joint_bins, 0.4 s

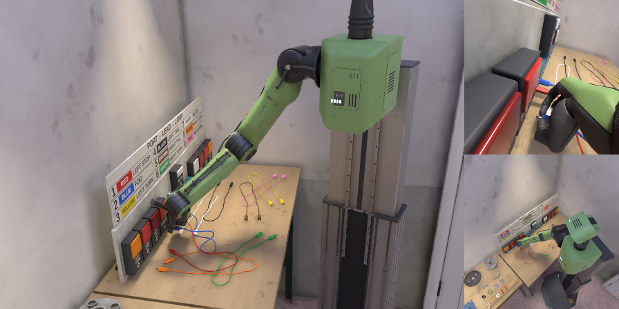R joints 2 34 57 -87 158, 260 -572 41, 11 -35 -93, -94 -33 1, 0, tips 16 36 107, 20 57 111, 7 45 62, -10 43 55. Torso joints 919. Base. Camera 1180 396 877, -74 -55 -39, -58 81 -4

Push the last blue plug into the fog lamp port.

127 128 130 127 129 0 128 128 128 128 128 128 128 128 128 128 128 128 128 128 128 128
